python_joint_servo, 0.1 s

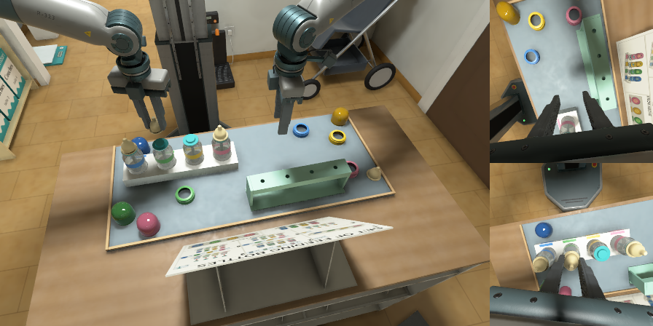R joints 97 21 -118 114 85 -64 -73, 502 -59 198, 0 0 -100, 24 97 0, 31. L joints 94 50 -113 113 85 -71 -28, 545 281 210, 0 -1 -100, 100 -2 0, 50. Torso joints 878. Base. Camera 1077 115 764, -59 8 -80, 12 99 1
right.servo_j([1.697, 0.358, -2.065, 1.994, 1.488, -1.110, -1.276])
right.gripper.move(0.031)
left.servo_j([1.649, 0.875, -1.972, 1.973, 1.480, -1.233, -0.483])
left.gripper.move(0.050)
torso.move(0.878)
base.move(0.000, 0.000, 0.000)

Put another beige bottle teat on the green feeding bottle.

right.servo_j([1.678, 0.354, -2.068, 1.946, 1.489, -1.103, -1.308])
right.gripper.move(0.029)
left.servo_j([1.613, 0.977, -1.979, 1.854, 1.482, -1.208, -0.670])
left.gripper.move(0.054)
